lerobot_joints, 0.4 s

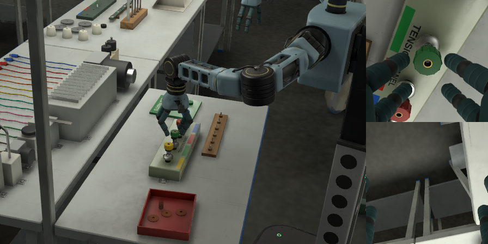R joints 112 55 -94 111 -73 98 147, 426 -204 285, 0 0 -100, 0 100 0, 112, tips 19 -66 131, 19 66 131, -19 66 131, -19 -66 131. L joints 35 85 -44 107 -97 83 62, 405 428 104, 0 0 -100, 75 66 0, 34, tips 19 25 131, 19 -25 131, -19 -24 131, -19 24 131. Torso joints 751. Base. Camera -331 1830 981, 40 -79 -47, -88 -48 6
{"right_j1.pos": 111.9, "right_j2.pos": 54.7, "right_j3.pos": -94.3, "right_j4.pos": 111.5, "right_j5.pos": -73.2, "right_j6.pos": 98.0, "right_j7.pos": 147.5, "right_grip.pos": 100, "right_thumb_x.pos": 18.6, "right_thumb_y.pos": -65.8, "right_thumb_z.pos": 131.2, "right_index_x.pos": 18.6, "right_index_y.pos": 65.7, "right_index_z.pos": 131.2, "right_middle_x.pos": -18.6, "right_middle_y.pos": 65.7, "right_middle_z.pos": 131.2, "right_ring_x.pos": -18.6, "right_ring_y.pos": -65.7, "right_ring_z.pos": 131.2, "left_j1.pos": 34.6, "left_j2.pos": 85.1, "left_j3.pos": -43.5, "left_j4.pos": 107.3, "left_j5.pos": -96.5, "left_j6.pos": 82.8, "left_j7.pos": 61.9, "left_grip.pos": 30, "left_thumb_x.pos": 18.5, "left_thumb_y.pos": 24.8, "left_thumb_z.pos": 131.0, "left_index_x.pos": 18.6, "left_index_y.pos": -25.1, "left_index_z.pos": 131.4, "left_middle_x.pos": -18.6, "left_middle_y.pos": -24.3, "left_middle_z.pos": 131.1, "left_ring_x.pos": -18.6, "left_ring_y.pos": 24.2, "left_ring_z.pos": 130.9, "t1.pos": 751.4, "forward.pos": 0.0, "left.pos": 0.0, "turn_left.pos": 0.0}

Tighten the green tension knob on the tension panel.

{"right_j1.pos": 111.9, "right_j2.pos": 54.7, "right_j3.pos": -94.3, "right_j4.pos": 111.5, "right_j5.pos": -73.2, "right_j6.pos": 98.0, "right_j7.pos": 147.5, "right_grip.pos": 100, "right_thumb_x.pos": 18.6, "right_thumb_y.pos": -65.8, "right_thumb_z.pos": 131.2, "right_index_x.pos": 18.6, "right_index_y.pos": 65.7, "right_index_z.pos": 131.2, "right_middle_x.pos": -18.6, "right_middle_y.pos": 65.7, "right_middle_z.pos": 131.2, "right_ring_x.pos": -18.6, "right_ring_y.pos": -65.7, "right_ring_z.pos": 131.2, "left_j1.pos": 33.9, "left_j2.pos": 84.9, "left_j3.pos": -42.2, "left_j4.pos": 103.4, "left_j5.pos": -96.0, "left_j6.pos": 83.0, "left_j7.pos": 122.6, "left_grip.pos": 30, "left_thumb_x.pos": 18.5, "left_thumb_y.pos": 25.0, "left_thumb_z.pos": 131.0, "left_index_x.pos": 18.6, "left_index_y.pos": -24.8, "left_index_z.pos": 131.4, "left_middle_x.pos": -18.6, "left_middle_y.pos": -24.7, "left_middle_z.pos": 131.2, "left_ring_x.pos": -18.6, "left_ring_y.pos": 23.9, "left_ring_z.pos": 131.0, "t1.pos": 751.3, "forward.pos": 0.0, "left.pos": -0.1, "turn_left.pos": 0.0}
